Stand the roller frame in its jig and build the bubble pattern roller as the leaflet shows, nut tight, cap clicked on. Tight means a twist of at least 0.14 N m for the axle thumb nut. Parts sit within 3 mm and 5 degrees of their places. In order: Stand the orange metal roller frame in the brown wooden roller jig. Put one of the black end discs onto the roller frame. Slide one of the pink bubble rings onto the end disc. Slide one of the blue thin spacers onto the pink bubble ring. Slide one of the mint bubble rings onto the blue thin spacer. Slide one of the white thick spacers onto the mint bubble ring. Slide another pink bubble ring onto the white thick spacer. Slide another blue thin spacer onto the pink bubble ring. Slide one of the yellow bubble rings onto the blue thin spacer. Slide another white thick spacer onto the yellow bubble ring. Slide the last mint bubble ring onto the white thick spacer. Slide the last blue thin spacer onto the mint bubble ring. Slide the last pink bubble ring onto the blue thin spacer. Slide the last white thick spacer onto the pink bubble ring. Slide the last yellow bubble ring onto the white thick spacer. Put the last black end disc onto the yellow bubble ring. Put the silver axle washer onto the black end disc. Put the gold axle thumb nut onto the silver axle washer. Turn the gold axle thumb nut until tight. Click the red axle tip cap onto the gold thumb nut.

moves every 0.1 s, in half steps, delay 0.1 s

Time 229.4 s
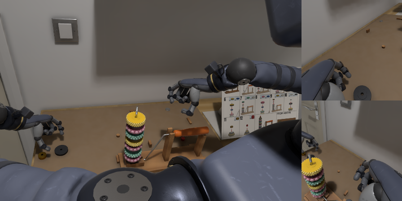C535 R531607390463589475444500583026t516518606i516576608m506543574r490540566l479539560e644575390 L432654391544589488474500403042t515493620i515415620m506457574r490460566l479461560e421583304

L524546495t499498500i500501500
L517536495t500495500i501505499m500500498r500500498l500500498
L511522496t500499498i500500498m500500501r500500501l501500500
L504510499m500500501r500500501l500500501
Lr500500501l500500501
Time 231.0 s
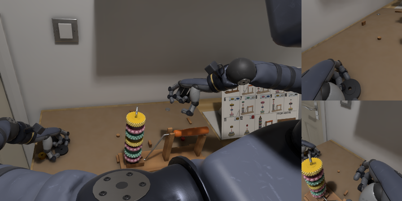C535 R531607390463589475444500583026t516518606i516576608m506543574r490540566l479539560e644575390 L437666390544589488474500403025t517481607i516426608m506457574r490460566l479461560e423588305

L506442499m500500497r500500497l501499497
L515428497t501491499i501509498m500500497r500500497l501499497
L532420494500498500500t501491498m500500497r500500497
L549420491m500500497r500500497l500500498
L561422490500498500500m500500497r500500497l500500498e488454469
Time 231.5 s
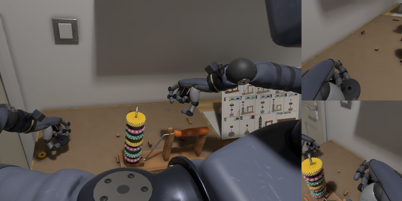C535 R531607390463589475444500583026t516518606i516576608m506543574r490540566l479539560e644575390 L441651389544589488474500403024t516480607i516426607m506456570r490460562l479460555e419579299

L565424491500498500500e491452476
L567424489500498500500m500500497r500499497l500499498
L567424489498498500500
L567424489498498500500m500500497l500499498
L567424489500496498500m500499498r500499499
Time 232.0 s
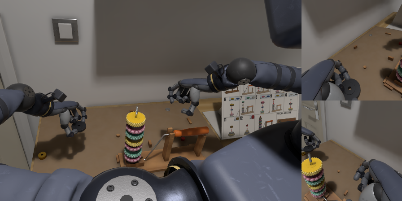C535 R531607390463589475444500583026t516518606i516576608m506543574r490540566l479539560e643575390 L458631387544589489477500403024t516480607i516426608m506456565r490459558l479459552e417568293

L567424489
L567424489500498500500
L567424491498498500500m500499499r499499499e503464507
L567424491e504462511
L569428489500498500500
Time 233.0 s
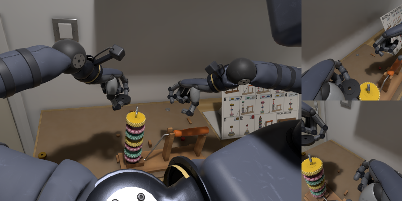C535 R531607390463589475444500583026t516518606i516576608m506543574r490540566l479539560e644575390 L492598381544589491480500402025t516480607i516426608m506455562r490458556l478458551e419553296

L500500500500500498500
hold
L502500498
L515500497508500500500
L530500494515500497500
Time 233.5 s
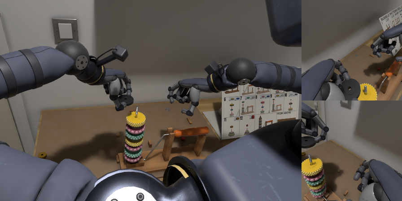C535 R531607390463589475444500583026t516518606i516576608m506543574r490540566l479539560e644575390 L493598381545589491481500402025t516480607i516426608m506455562r490458556l478458551e419553297

L535502491517500497500
L533504490515500497500e500496498
L524506495
L515506497
L508506500
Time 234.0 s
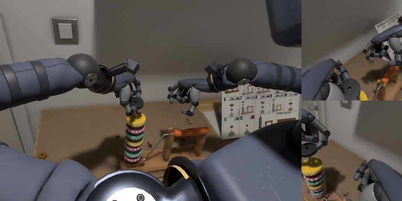C535 R531607390463589475444500583026t516518606i516576608m506543574r490540566l479539560e644575390 L501598380547588502481512403025t516480607i516426608m506455562r490458556l478458551e419553296

L504506499
L500508498
L500508498
L500508500
L500506500
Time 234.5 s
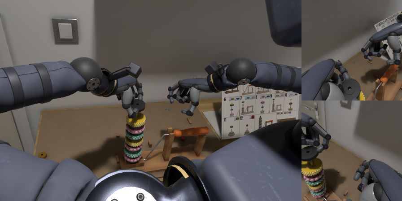C535 R531607390463589475444500583026t516518606i516576608m506543574r490540566l479539560e644575390 L502600380547588502481512403025t516480607i516426608m506455562r490458556l478458551e419554297

L500504500
hold
hold
hold
L500510500
L500520498
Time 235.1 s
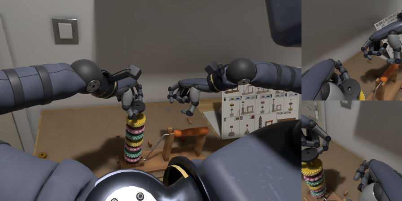C535 R531607390463589475444500583026t516518606i516576608m506543574r490540566l479539560e644575390 L502601380547588502481512403025t516480607i516426608m506455562r490458556l478458551e419554297

L498524498
L498522498
L500520500
L500518500
L500510500
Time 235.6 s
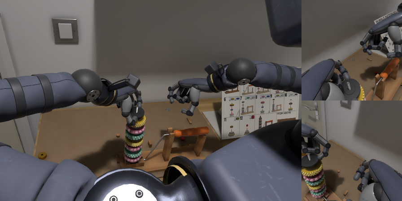C535 R531607390463589475444500583026t516518606i516576608m506543574r490540566l479539560e644575390 L502607379547588501481512403025t516480607i516426608m506455562r490458556l478458551e418556298

hold
hold
L498506500489498502500
L498510502479500502500
L499508504483500503500t500492498i501508497r500499499
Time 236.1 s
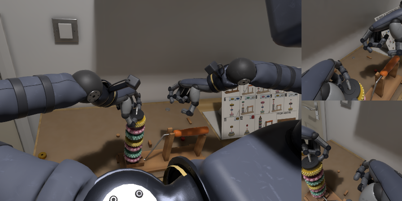C535 R531607390463589475444500583026t516518606i516576608m506543574r490540566l479539560e644575390 L502609379546589497481507402025t516480606i516426608m506455562r490458556l478458551e419557299

Lt500493498
L498500500
Li501507498
hold
hold
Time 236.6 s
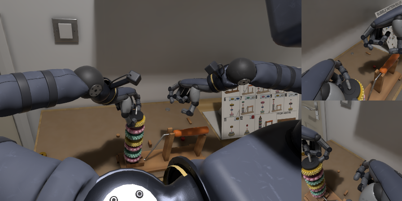C535 R531607390463589475444500583026t516518606i516576608m506543574r490540566l479539560e644575390 L501610379545589493481502402025t516480606i516426607m506455562r490457556l478458551e419556301

hold
hold
R502512519498506498500t501504500i501496500 Lt500495499i501505499
R504526542500516492500t500502500i500498499 Lt500498500i500502500
R505540564500524488500t500504499i500496498m500500498r500501498l500500498 Lt500501500i500499500
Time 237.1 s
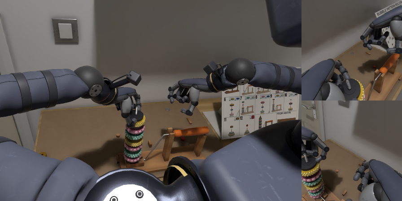C535 R532608393463590476447501585024t516520607i517574608m506543574r490540566l479539560e643575390 L501610379545589493481502402025t516480606i517426608m506455562r490457556l478458551e419556301

R509548579503530486500t499500500i500499500m500501500r500501500l501500500 L498498502t499502500i500498499
R509554586501532484500t500501500i500497500m500500499l500500499e475508511 L489492502t499504501i500497499
R509554587502534482500i500499501m500500501r500500501l500500501e464506515 L475482505t499504503i499496501
R507552587504534482500i500498500e458510516 L453466509t500504503i499496503m500501505r500502504l500500503
R507554585504532482500t501504499i501495499m500500498r500500498l500500499e458514514 L437456508m500502507r500501504l500501503
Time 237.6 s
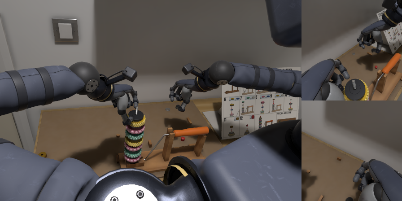C535 R534622415471595486473506596020t516522606i517571607m506544574r490541566l479539559e637578393 L498607380545589493481502402032t515485609i516421608m506455563r490457556l478458551e419555300

R507554585504532482500t500501500i500501500m500500501r500499500l501500500e456514514 L424458495t500501500m500502507r500502507l501502506
R509554587503534484500m500500501r500500501e448514514 L417470477m500500506l500501503
R509554587503534484500i499503501l500500501e444514513 L416484459498500502500m500500505r500500503l500500503
R507552587504534482500t500499500 L420494449r500500502l500500502
R507554585502534482500 L437500457498502502500r500500502
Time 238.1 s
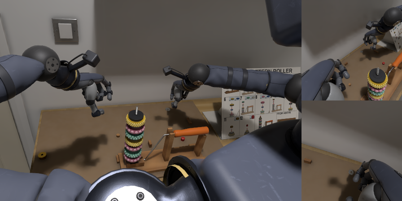C535 R537636439483598495503506600019t516523606i517571608m506544574r490540566l479539560e625581396 L477599375545589493481501402033t516486609i515420610m506457573r490459563l478460557e417558284

R507554587503534484500 L457502469
R507556589503532484500 L480500486r500500502l501500501
R507554585503532484500 L495500497498500500500
R507542569503526486500 L500500500l501501501
R505528548502518490500
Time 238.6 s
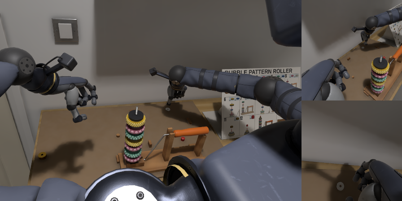C535 R539651461497600499533502594020t516523606i517571608m506544574r490540566l478539560e604587397 L469599369545589491481500402033t516486609i515420610m506457574r490459566l479460559e416561274

R502512523
R499504506502502498500
hold
R500500500
R500504500
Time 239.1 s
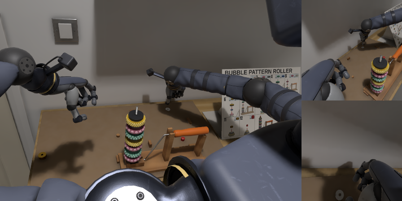C535 R539653466500600500538500592020t516523606i517571608m506544574r490540566l478539560e594588396 L469599369545589491481500402033t516486609i515420610m506457574r490459566l479461560e416561274

R500522500e494504499
R500544498
R500554500
R500552500
R500540500
